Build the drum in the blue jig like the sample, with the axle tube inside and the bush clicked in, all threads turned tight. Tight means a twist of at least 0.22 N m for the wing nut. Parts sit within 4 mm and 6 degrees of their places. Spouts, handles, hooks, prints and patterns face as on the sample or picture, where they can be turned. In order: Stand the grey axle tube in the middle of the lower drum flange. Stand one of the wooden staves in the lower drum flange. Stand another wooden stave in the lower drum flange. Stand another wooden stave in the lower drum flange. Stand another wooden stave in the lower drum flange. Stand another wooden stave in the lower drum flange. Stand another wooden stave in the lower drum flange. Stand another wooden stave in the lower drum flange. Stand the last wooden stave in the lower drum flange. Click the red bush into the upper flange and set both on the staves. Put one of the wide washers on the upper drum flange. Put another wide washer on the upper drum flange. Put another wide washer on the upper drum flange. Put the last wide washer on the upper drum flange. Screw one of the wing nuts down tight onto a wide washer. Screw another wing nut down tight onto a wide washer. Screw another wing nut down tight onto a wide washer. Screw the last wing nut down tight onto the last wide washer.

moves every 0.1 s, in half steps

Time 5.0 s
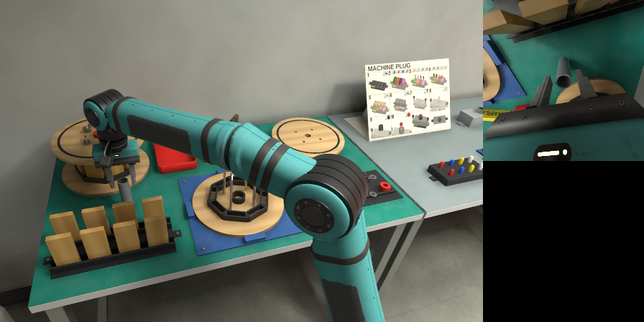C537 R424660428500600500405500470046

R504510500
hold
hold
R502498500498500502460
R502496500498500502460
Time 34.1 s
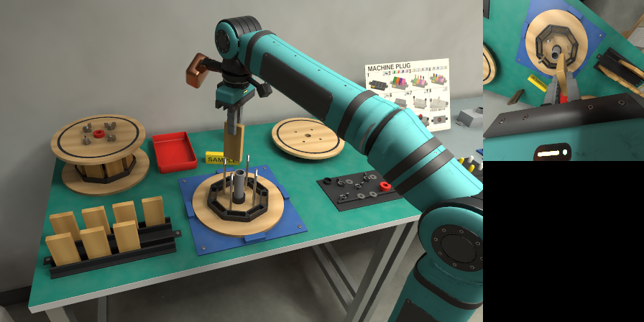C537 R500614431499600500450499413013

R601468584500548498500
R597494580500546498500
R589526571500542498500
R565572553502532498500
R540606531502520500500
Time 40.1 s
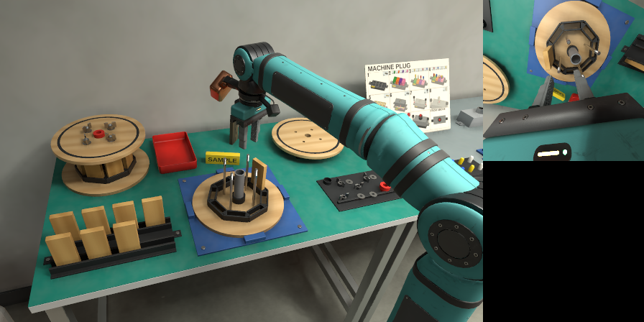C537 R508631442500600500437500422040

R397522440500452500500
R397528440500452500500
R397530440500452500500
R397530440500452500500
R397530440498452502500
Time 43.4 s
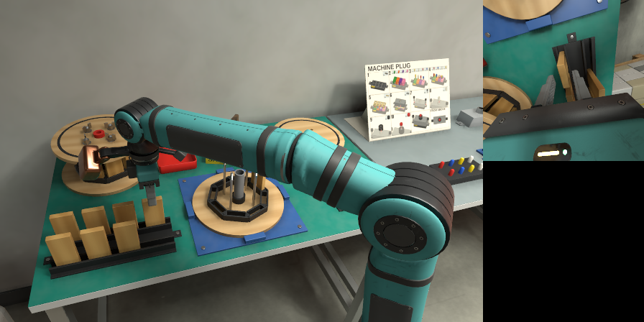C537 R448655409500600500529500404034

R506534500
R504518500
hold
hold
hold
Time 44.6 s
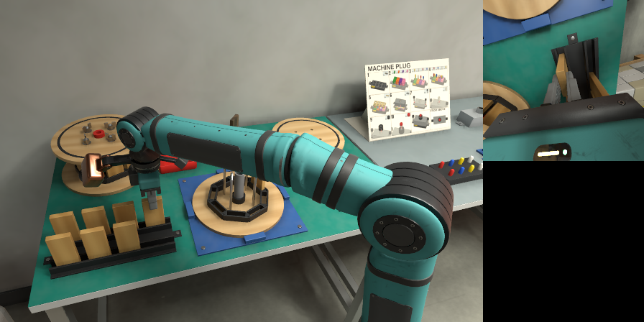C537 R448660409500600500529500404013

R502440498
R502402498
R506376500
R518366506500494500500
R538370513500486500500
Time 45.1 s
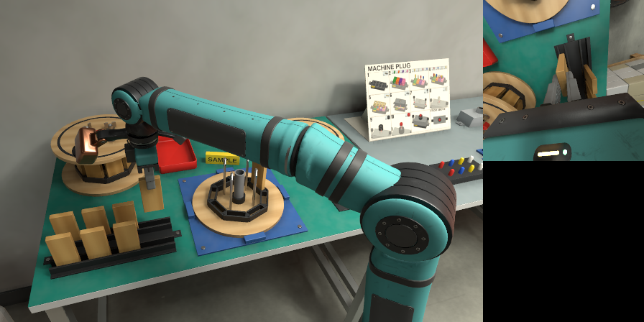C537 R449640409500600500531500405013

R566396521500472500500
R590422529500462500500
R607446536500454500500
R613456538500452500500
R615460538500450498500
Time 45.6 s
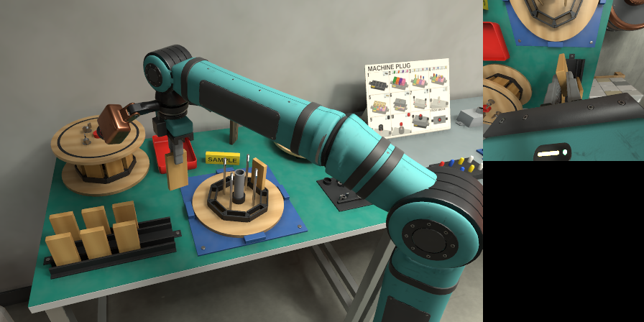C537 R467626416499600500556501417013

R613462536500450498500
R613462536500450498500
R613462538500452500500
R613460538500452500500
R613462538500452498500
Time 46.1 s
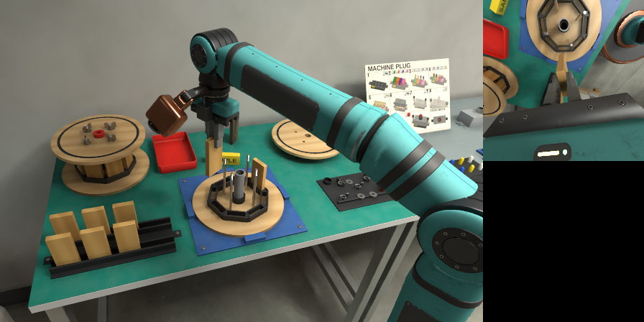C537 R490618423499600500581501441013

R613462536502450498500
R613462536502450498500
R613462536500450498500
R613468538500452498500
R609492538500452498500
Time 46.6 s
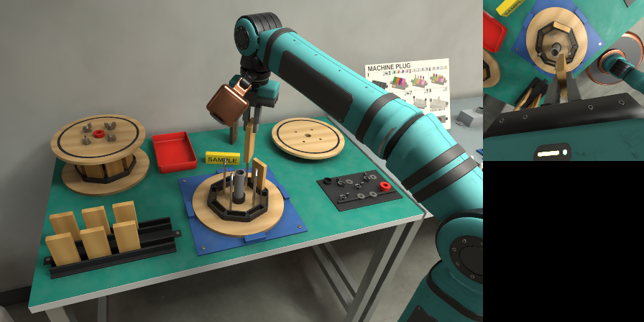C537 R513611431500600500596500473013

R601524534500456498500
R576568523500468500500
R546606515500480498500
R522630506
R508636500
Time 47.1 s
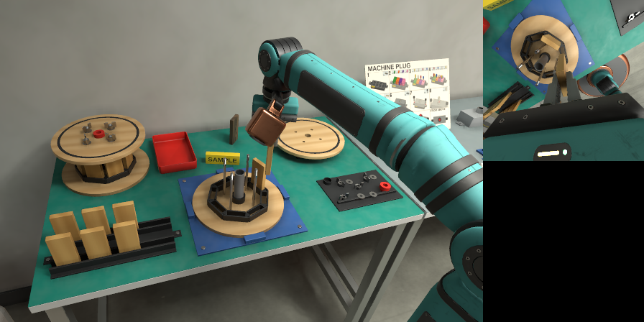C537 R525628435500600500600500492013

R502628498
R500614498
R500590498
R502564498
R502536498
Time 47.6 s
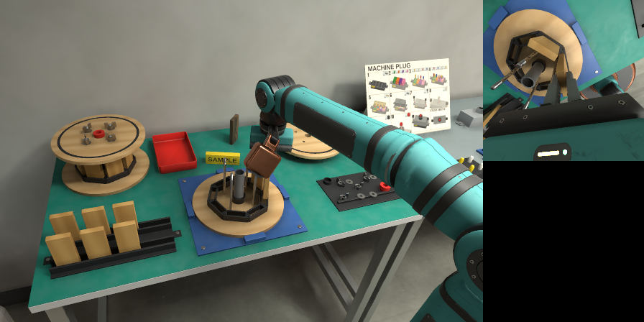C537 R525649435501600500600499492013

hold
hold
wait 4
R498498496
hold
hold
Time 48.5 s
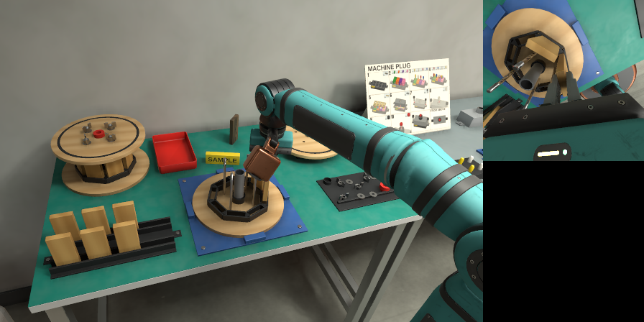C537 R525650435500600500600500491013

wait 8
R500500500
R500504500
R500508500
R500510498
R502512498
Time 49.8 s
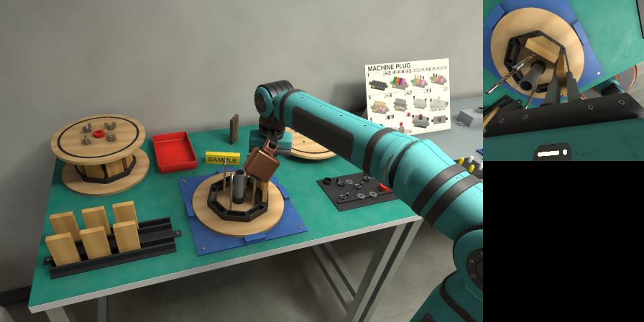C537 R524651435500600500600500491013

R502512498
R502512498
R500512498
R500514498
R500514498
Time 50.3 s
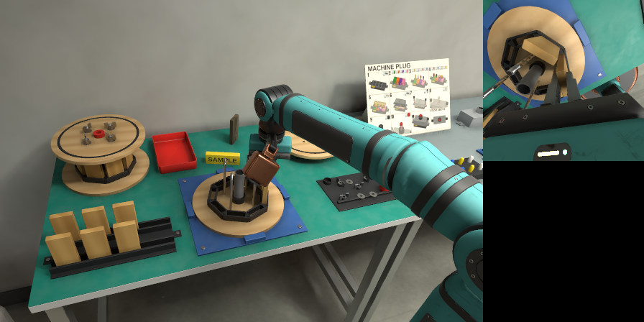C537 R524654435500600500600500491013

R502514498
R502512498
hold
hold
hold
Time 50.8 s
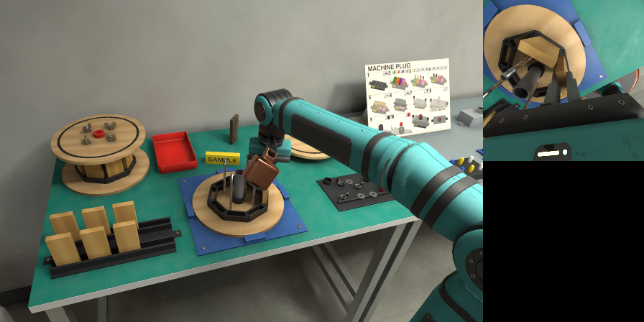C537 R525657435500600500600500491013

R500500500500500500515
hold
hold
hold
hold
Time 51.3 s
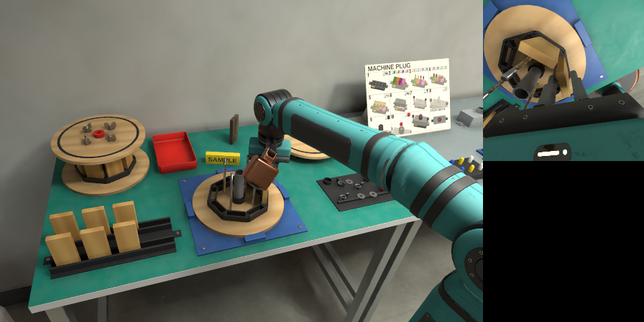C537 R524657435500600500600500491028

hold
hold
hold
hold
hold
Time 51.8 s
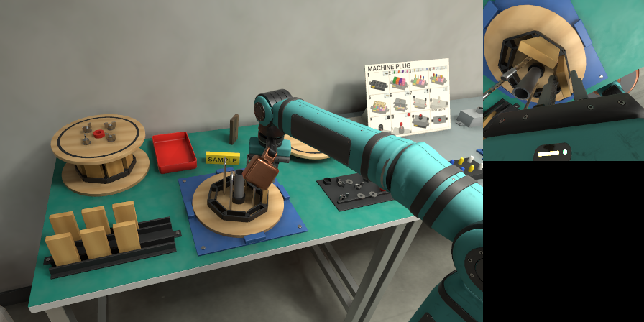C537 R524657435500600500600500491028

R502468498
R502438498
R502398498
R498376496
R482370488502508500500
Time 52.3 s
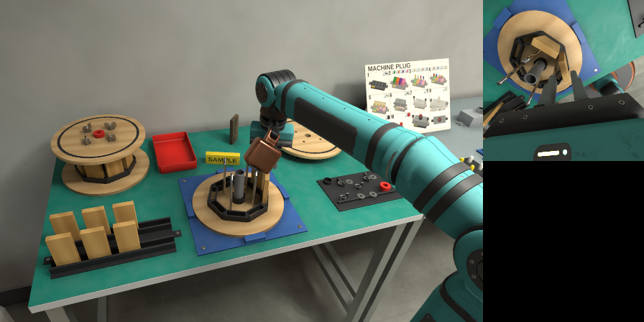C537 R524642435500600500600500491028

R460384475500516500500
R429428457500528500500
R401474444500538500512
R381510434500546500500
R375526428500548502500
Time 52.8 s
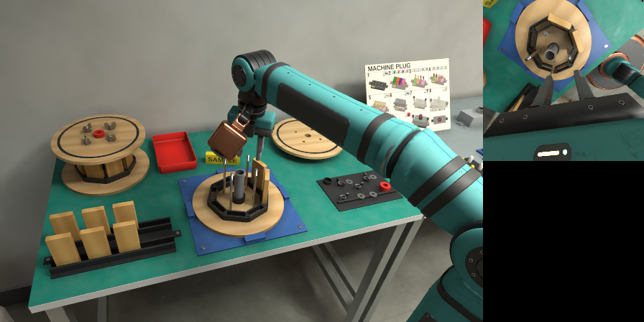C537 R508631426501600500595499469040

R373530426500548502500
R373530426500548502500
R373530426500550502500
R371532428500550502500
R373532426500550502500
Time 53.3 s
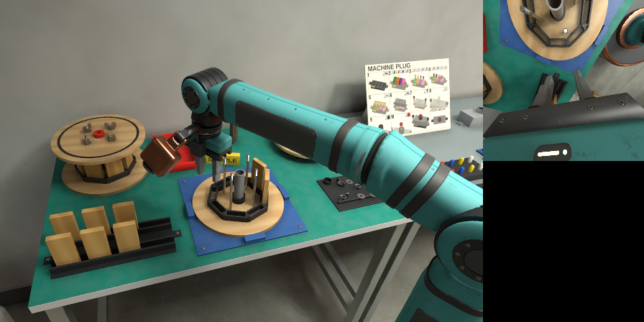C537 R485637413501600500581500441040

R373530428500548502500
R373532426500548502500
R373530426500548502500
R373532426500550502500
R375530428500548502500
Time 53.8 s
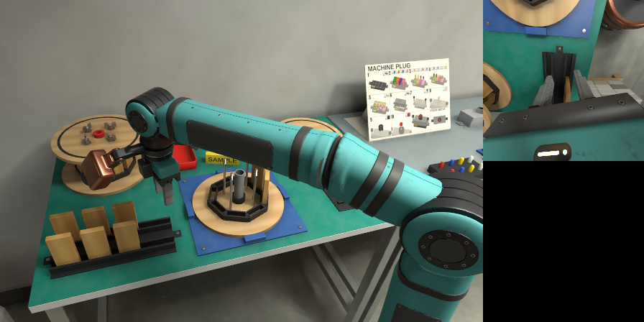C537 R456644398501600501554500416040

R383530434500546502500
R395526440500540502500
R419520453500532502500
R443512465500524502500
R468506480
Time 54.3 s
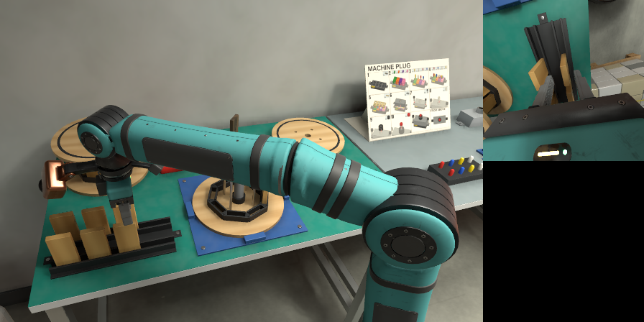C537 R438649387501600501531500405040

hold
hold
hold
R502498500
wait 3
R504496502
hold
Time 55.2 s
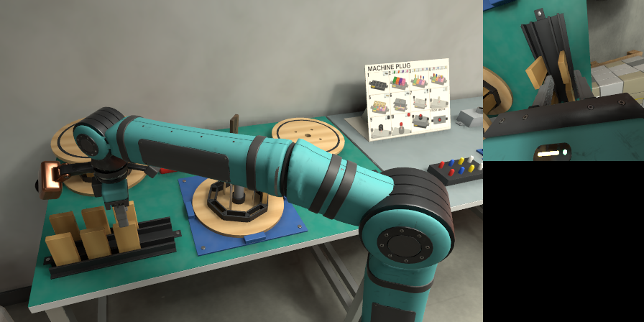C537 R436649387500600501530500405040

hold
R504498500
hold
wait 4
R500512498500502500494
R498528496
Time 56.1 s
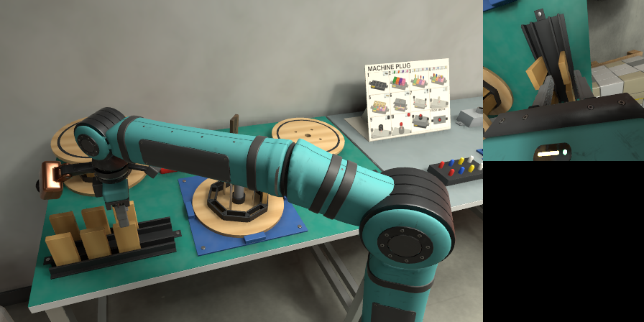C537 R437649387500600501530500405040

R498544496
R500550498
R502544500
R504534500
R504520500
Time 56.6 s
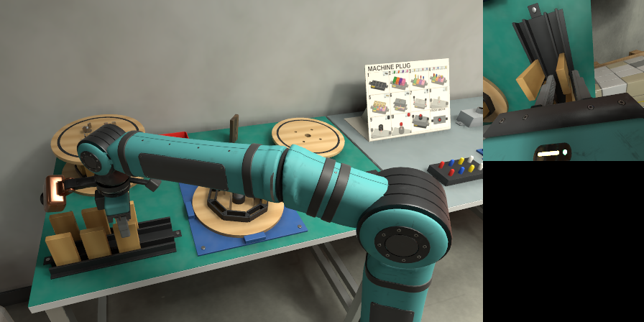C537 R436659387500600501529500404034

hold
hold
hold
R502498500500500502466
hold
hold
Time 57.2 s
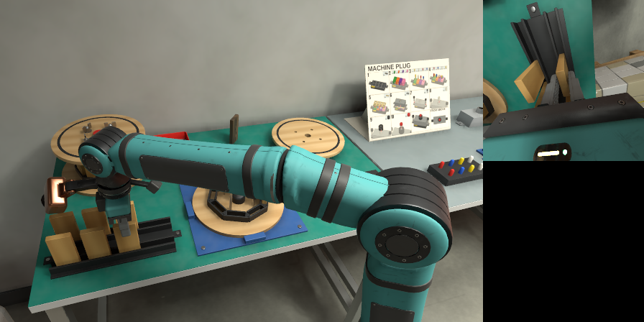C537 R436660387500600501529500404020

hold
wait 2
R502468500
R506440502
R526416522500504500500
R551412545500508500500
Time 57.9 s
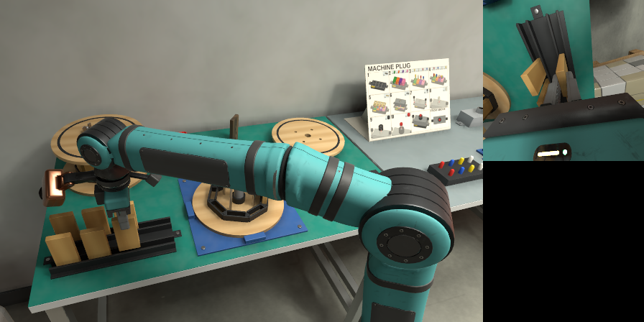C537 R437653387500600501529501404013

R577420571498512500500
R591428585500514500500
R599434592500514500500
R599438594500514498500
R601438596500514498500
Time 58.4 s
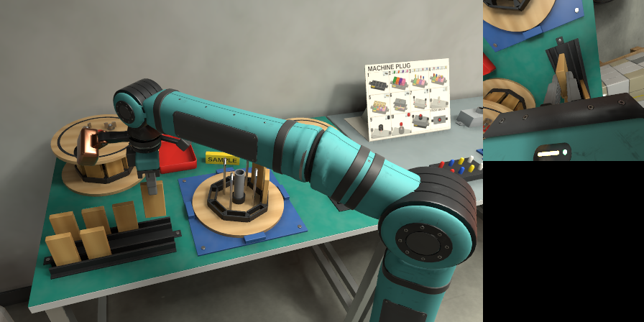C537 R454639404499600500520500402013

R601440596502516498500
R601440596502516500500
R603438596502516500500
R603438596500516500500
R601440596500514498500
